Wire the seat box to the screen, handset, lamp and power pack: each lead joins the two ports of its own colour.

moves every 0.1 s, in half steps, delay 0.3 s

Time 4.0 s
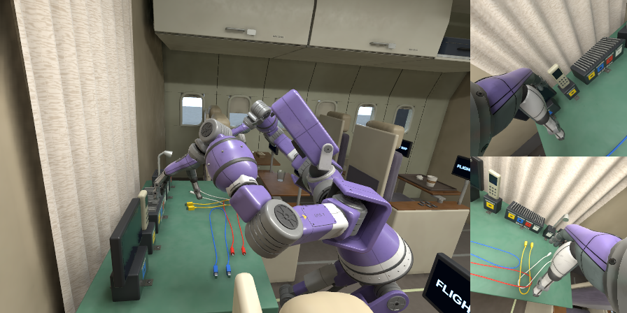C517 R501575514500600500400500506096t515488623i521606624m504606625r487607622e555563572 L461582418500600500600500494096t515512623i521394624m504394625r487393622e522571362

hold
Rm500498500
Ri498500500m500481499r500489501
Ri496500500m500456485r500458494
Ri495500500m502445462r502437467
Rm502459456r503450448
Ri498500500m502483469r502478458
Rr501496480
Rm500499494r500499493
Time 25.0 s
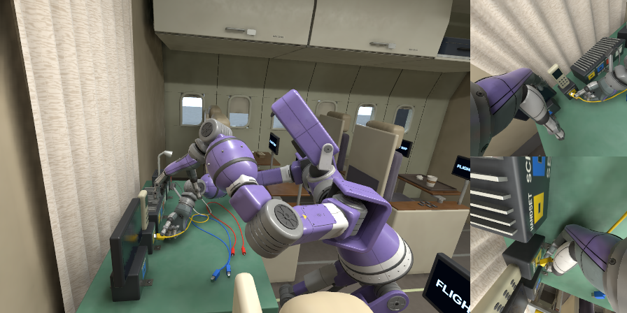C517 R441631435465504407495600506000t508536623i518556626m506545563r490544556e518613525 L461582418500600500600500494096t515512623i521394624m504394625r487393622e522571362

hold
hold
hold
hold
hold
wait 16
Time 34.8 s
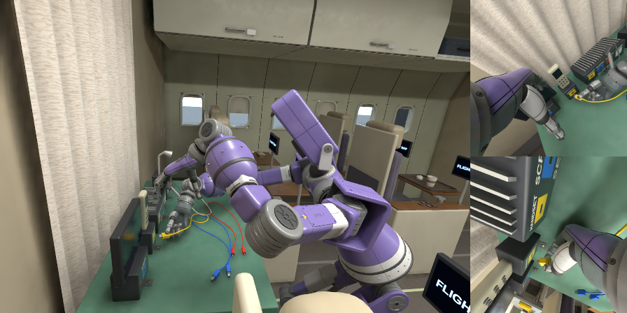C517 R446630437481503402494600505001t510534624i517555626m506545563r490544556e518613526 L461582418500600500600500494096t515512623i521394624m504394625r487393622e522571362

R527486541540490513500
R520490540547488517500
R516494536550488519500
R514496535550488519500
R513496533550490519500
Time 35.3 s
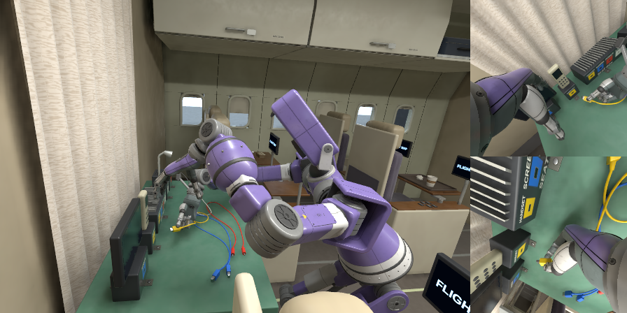C517 R454627445485523404486596526001t510534624i517555626m506545563r490544556e519605535 L461582418500600500600500494096t515512623i521394624m504394625r487393622e522571362

R513496531550490522500e493448502
R512498528548488522500
R513498531548488522500
R513500531546490524500
R514502529546490526500
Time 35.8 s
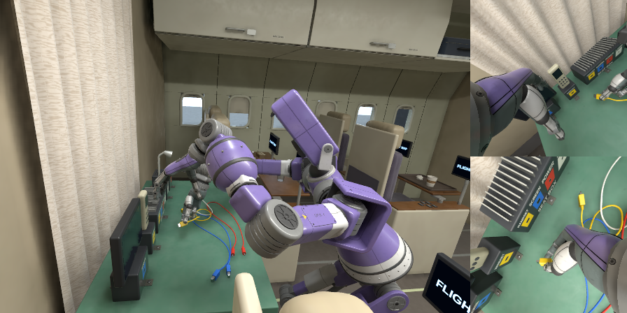C517 R457628454486557419468575558001t510534624i517555626m506545563r490544556e517595536 L461582418500600500600500494096t515512623i521394624m504394625r487393622e522571362

R514504529546488526500
R515506531545488525500
R514510532542490525500
R515516531536492523500
R512522528531494520500
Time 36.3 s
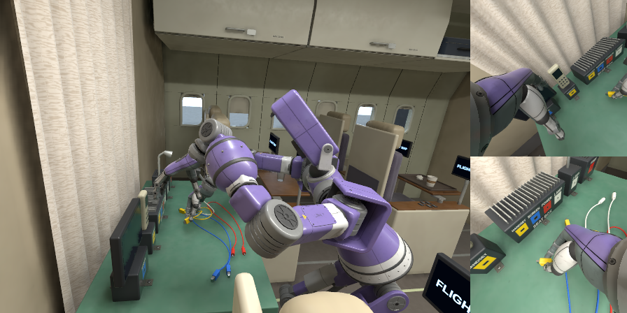C517 R461629464475583450446531579001t510534624i517555626m506545563r490544556e517586536 L461582418500600500600500494096t515512623i521394624m504394625r487393622e522571362

R508530518519496512500
R505534510509498505500
R502530504
R501520501
R500508500
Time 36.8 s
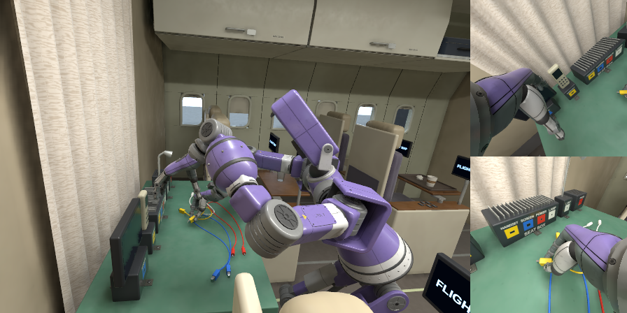C517 R463634471463588471439501579001t510534624i517555626m506545563r490544556e517586537 L461582418500600500600500494096t515512623i521394624m504394625r487393622e522571362

hold
hold
hold
hold
hold
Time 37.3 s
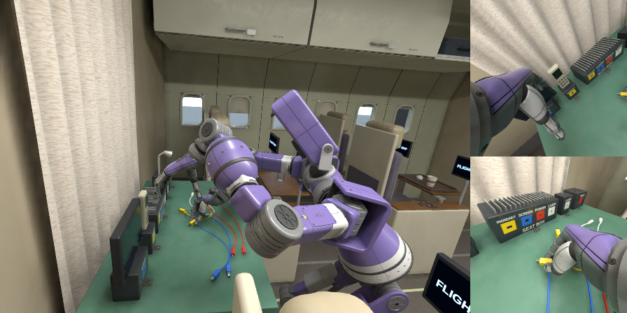C517 R464637472462588471439500579001t510534624i517555626m506545563r490544556e517587537 L461582418500600500600500494096t515512623i521394624m504394625r487393622e522571362

Rt503510497i501490497
R500500500t500501500i500499500
Rt500499500i500501500
Rt500498500i500501499
Rt501498500i500501499
Rt501498500i500502500
R500492500t502492500i499510500m500498503r500498504
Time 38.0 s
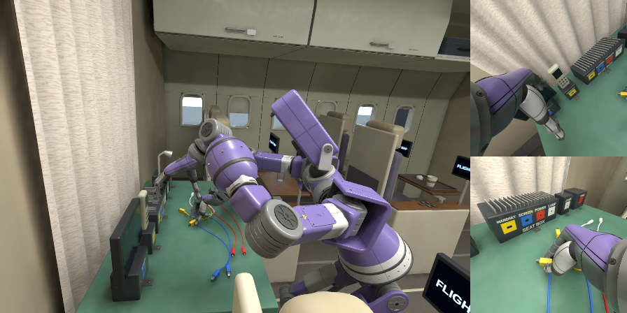C517 R464637472463588471439500579004t509532624i516557626m506545563r490544556e517587537 L461582418500600500600500494096t515512623i521394624m504394625r487393622e522571362

R501482499t503494500m500499504r500497506
R506466500t504497500i499507500m500499507r500497507
R511456500r500499505
R523458502r500500504
R530470503m500500502
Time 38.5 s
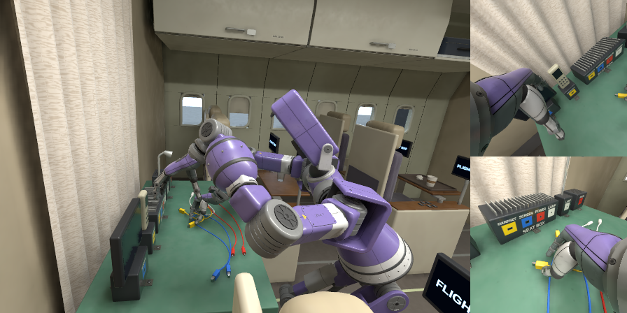C517 R464635472463588471439500579015t512525624i516567626m506544566r490541560e517586537 L461582418500600500600500494096t515512623i521394624m504394625r487393622e522571362

R527480503m500500502r500500502
R518488501m500500502
Rm500500502
R503500500m500500502
hold
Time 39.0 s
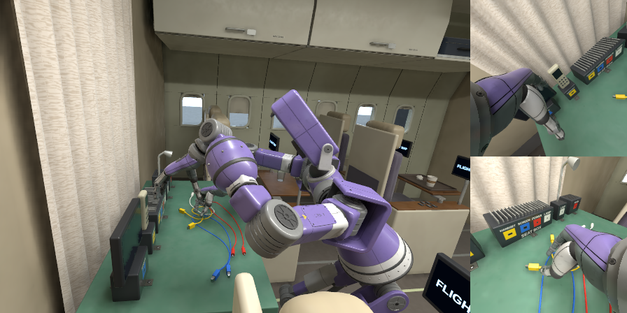C517 R470627472463588471439500579014t514526624i515568626m506543572r490540566e518582539 L461582418500600500600500494096t515512623i521394624m504394625r487393622e522571362

hold
hold
hold
hold
R496502496500496500500
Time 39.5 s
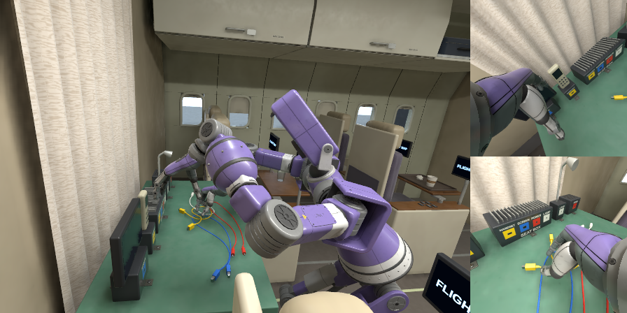C517 R470627472463588471439500579014t514526624i515568626m506543574r490540566e518582539 L461582418500600500600500494096t515512623i521394624m504394625r487393622e522571362

R488506492500490500500
R480510487501480501500
R477512484503474503500
R477516484503470503500
R478520485501470501500
R483526489501474501500
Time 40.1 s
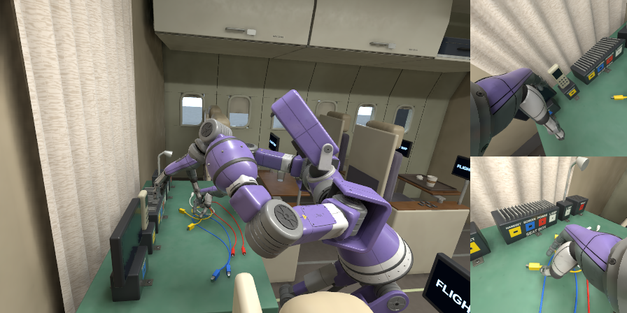C517 R467628470465588469431499573014t514526624i515568626m506543574r490540566e518582539 L461582418500600500600500494096t515512623i521394624m504394625r487393622e522571362

R488530492500480503500
R494532495500488503500
R499528499t501503500i500496500
R500520500t501505500i500494500
R500514500i500494500
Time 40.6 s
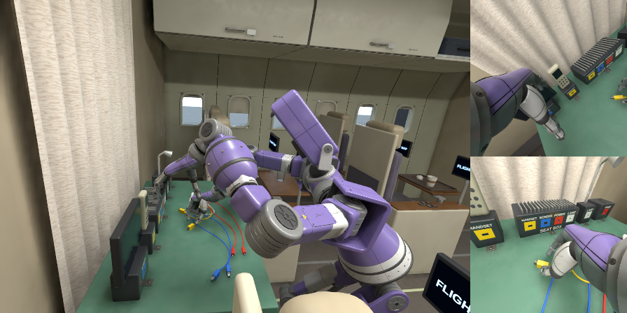C517 R463634467471588463417497556014t514526624i515568626m506543574r490540566e520585542 L461582418500600500600500494096t515512623i521394624m504394625r487393622e522571362

Rt500504500i500493500
Rt500504500i501494500
Rt500504500i501493500
Rt500504500i501493500
Rt500506498i501492497r500500499
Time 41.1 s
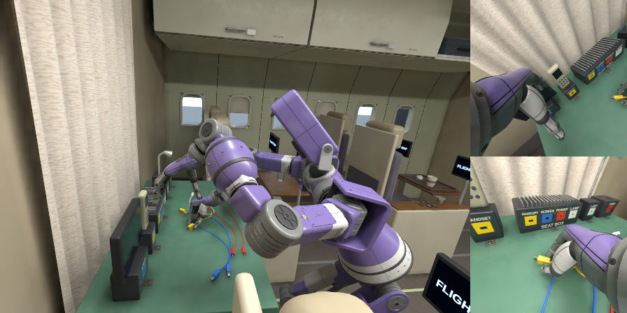C517 R463638467471588463417496555005t515532624i515560626m506543574r490540566e520588542 L461582418500600500600500494096t515512623i521394624m504394625r487393622e522571362

Rt501514495i502485493m500500497r500500497
Rt502521492i504480490
Ri503482492m500500497r500500497
Ri503481492m500500497r500500497
Rm500500497
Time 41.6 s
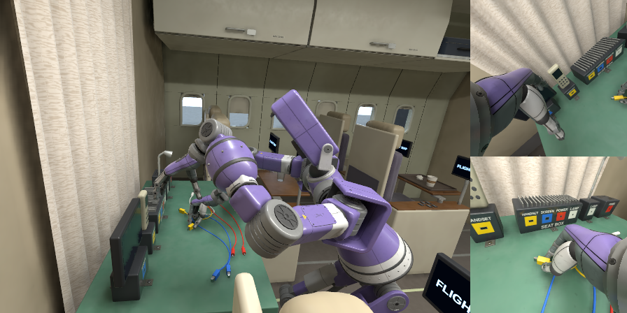C517 R463638466471588463417496555001t515534624i516556625m506543571r490540563e520588542 L461582418500600500600500494096t515512623i521394624m504394625r487393622e522571362

Rm500500497r500500497
hold
R500498500m500500497r500501497
R500490500e500486500
R499478499499500499500
R494464489494504492500t503520493m500501498r500501498
R488458478489508482500
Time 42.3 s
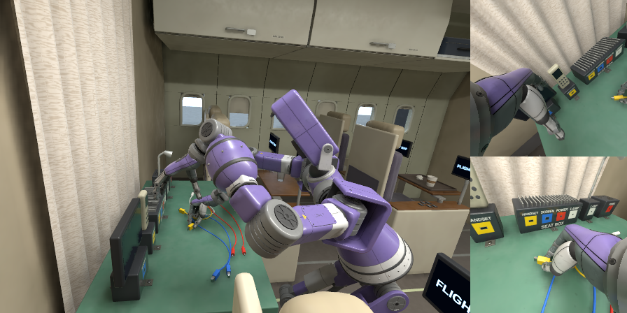C517 R463638466471588463417496555001t515534624i516556625m507543566r490541558e520587542 L461582418500600500600500494096t515512623i521394624m504394625r487393622e522571362

R482464467479516470500
R479478464467522459500m500501498r500501500
R479486467460526455500
R480490468457526452500
R483496468454526455500
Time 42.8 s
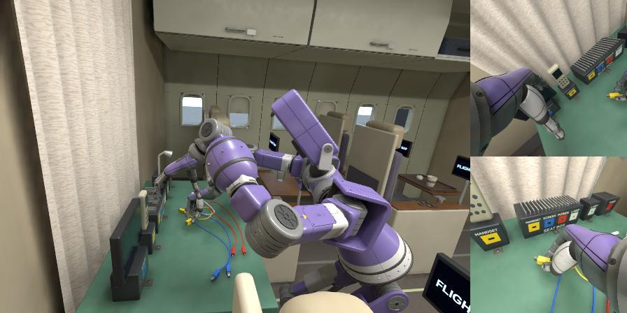C517 R461630462480588457421511560001t515534624i516556625m507545564r490542556e518583538 L461582418500600500600500494096t515512623i521394624m504394625r487393622e522571362

R483498471452528458500
R486500474452526461500
R485500472449526464500
R485504469445526465500
R485504469445528468500
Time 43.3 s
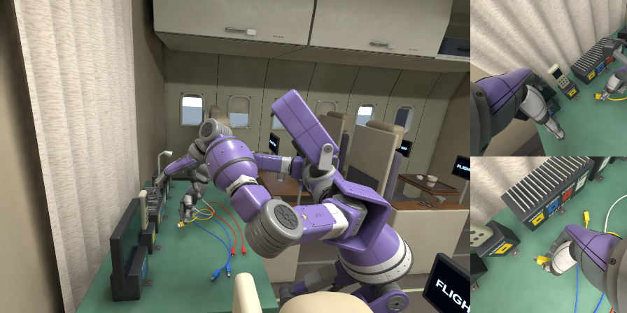C517 R457627453499569428451563561002t515534624i516556625m507545562r490543556e515588532 L461582418500600500600500494096t515512623i521394624m504394625r487393622e522571362

R485506469447526472500
R483508468447526475500
R482512470451522479500
R479514473460518485500
R475518477473512491500
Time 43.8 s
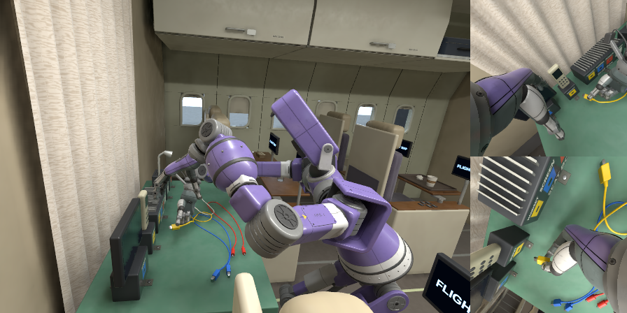C517 R452626443492524403489596525002t515534624i516556625m507545562r490543556e516603530 L461582418500600500600500494096t515512623i521394624m504394625r487393622e522571362

R474522484487506496500
R480520492496502499500
R487514496
R494506500
R497502500
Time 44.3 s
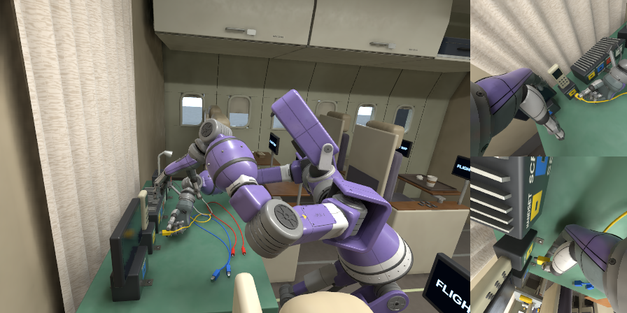C517 R447629437482501402501600501002t515534624i516556625m507545562r490543556e517611526 L461582418500600500600500494096t515512623i521394624m504394625r487393622e522571362

hold
hold
hold
R500502500503502497500
R499502499504502493500
R498502496505500491500
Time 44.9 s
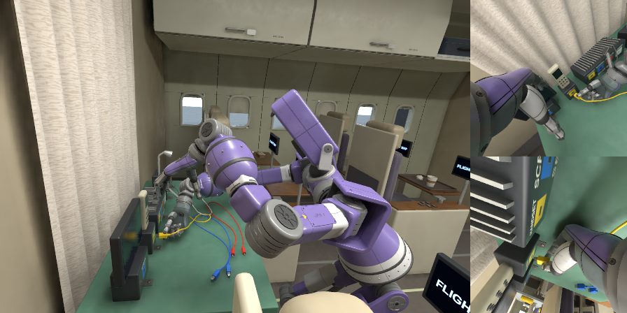C517 R445631437482500402501600500002t515534624i516556625m507545562r490543556e517611524 L461582418500600500600500494096t515512623i521394624m504394625r487393622e522571362

R498502496504500493500
R497500497503500494500
R494500500
R493500499t504520493
R493502499
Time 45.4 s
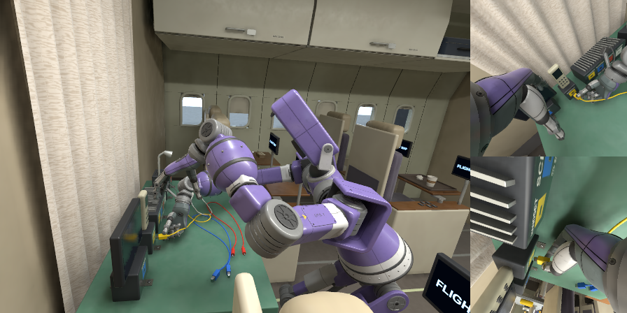C517 R444632436482504402506600503002t515534624i516556625m507545562r490543556e516610522 L461582418500600500600500494096t515512623i521394624m504394625r487393622e522571362

R496500502504500501500
R497498503506500503500
R499500504497500500500
R500502503490502496500
R503502500494508497500
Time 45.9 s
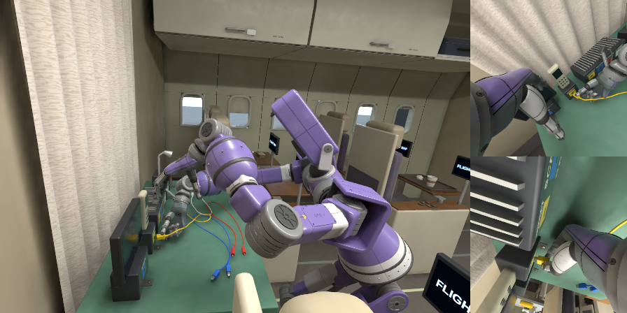C517 R443632436482506402507600505002t515534624i516556625m507545562r490543556e515609520 L461582418500600500600500494096t515512623i521394624m504394625r487393622e522571362

R503500494501514501500
R502498491509518502500
R501500490507520501500
R498500493499516499500
R497500494490512499500
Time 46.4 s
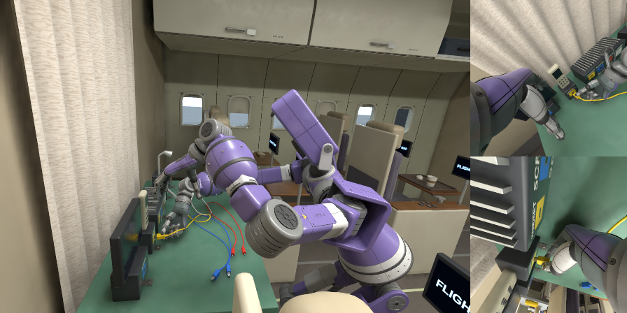C517 R443632436474505404507600503002t515534624i516556625m507545562r490543556e516610523 L461582419500600500600500494096t515512623i521394624m504394625r487393622e522571362

R494498497497506500500
R493496499507502501500
R491496498
R491498498499502499500
hold
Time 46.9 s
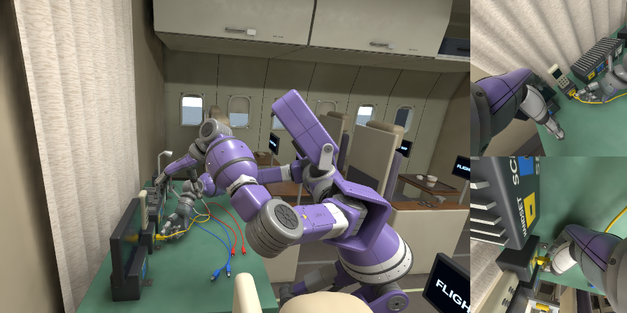C517 R443632435465505406507600502002t515534624i516556626m507545562r490543556e517610525 L461582419500600500600500494096t515512623i521394624m504394625r487393622e522571362

R492498500497500500500
R493498499499500501500
hold
Rt506519493
hold
